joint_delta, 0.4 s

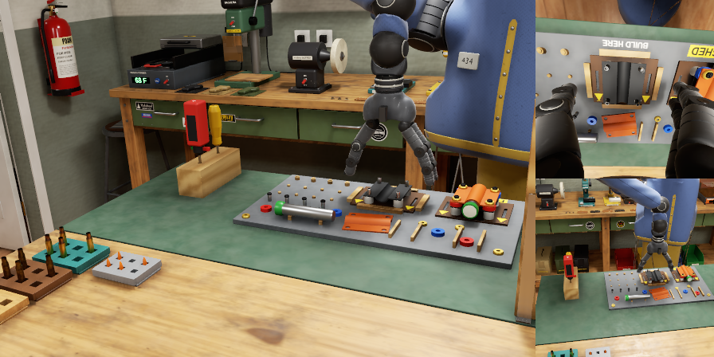R joints 124 18 -116 127 -58 17 85, 553 18 82, 0 2 -100, -38 92 2, 152, tips 0 -92 177, 15 90 178, -15 91 178. Torso joints 635. Camera 1516 794 515, -59 -74 -34, -77 64 -6

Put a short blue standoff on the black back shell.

R500503486470495511440481t500514500i500485500m500485500
